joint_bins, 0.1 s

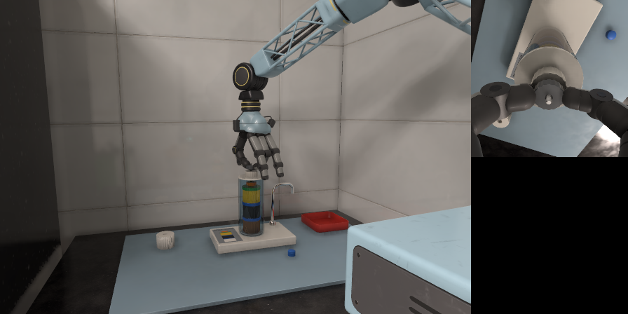R joints 24 52 45 80 -39 64 -168, 843 27 251, 0 -1 -100, -96 -27 0, 24, tips 0 -25 158, 30 95 176, 0 22 160, -30 95 176. Torso joints 605. Camera -33 414 415, 93 -35 -13, -36 -93 -1

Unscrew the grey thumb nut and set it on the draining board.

128 128 128 128 128 128 128 13 128 128 128 128 128 128 128 128 128 128 128 128 128
